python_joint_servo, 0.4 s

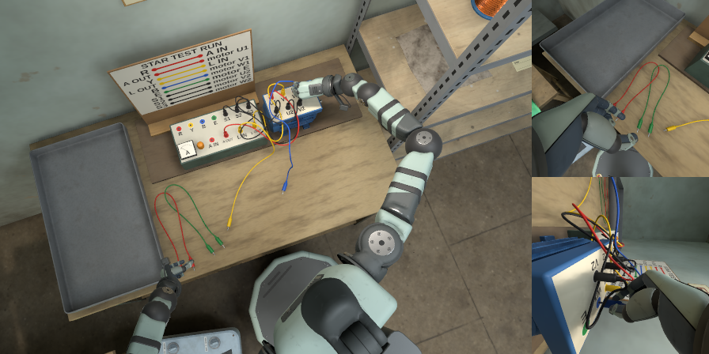R joints 82 81 78 74 10 -35 -152, 560 -490 1003, 68 -11 -72, 36 91 21, 0, tips 8 31 104, 13 49 106, 5 38 53, -8 36 47. L joints 136 41 25 128 25 1 44, 428 152 1012, -7 -75 -65, -57 -51 65, 17, tips 13 -19 104, 13 -60 105, 5 -37 62, -8 -34 56. Torso joints 814. Base. Camera 220 25 2268, 16 -17 -97, -74 -68 0
right.servo_j([1.426, 1.406, 1.358, 1.288, 0.174, -0.603, -2.656])
right.gripper.move(0.000)
right.move_thumb(0.008, 0.031, 0.104)
right.move_index(0.013, 0.049, 0.106)
right.move_middle(0.005, 0.038, 0.053)
right.move_ring(-0.008, 0.036, 0.047)
left.servo_j([2.382, 0.714, 0.434, 2.230, 0.439, 0.016, 0.773])
left.gripper.move(0.017)
left.move_thumb(0.013, -0.019, 0.104)
left.move_index(0.013, -0.060, 0.105)
left.move_middle(0.005, -0.037, 0.062)
left.move_ring(-0.008, -0.034, 0.056)
torso.move(0.814)
base.move(0.000, 0.000, 0.000)

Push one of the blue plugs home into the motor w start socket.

right.servo_j([1.532, 1.369, 1.328, 1.269, 0.366, -0.567, -2.706])
right.move_thumb(0.015, 0.052, 0.096)
right.move_index(0.018, 0.025, 0.096)
right.move_middle(0.005, 0.037, 0.053)
left.servo_j([2.384, 0.714, 0.434, 2.232, 0.439, 0.017, 0.775])
left.move_index(0.013, -0.061, 0.105)
left.move_ring(-0.008, -0.034, 0.055)
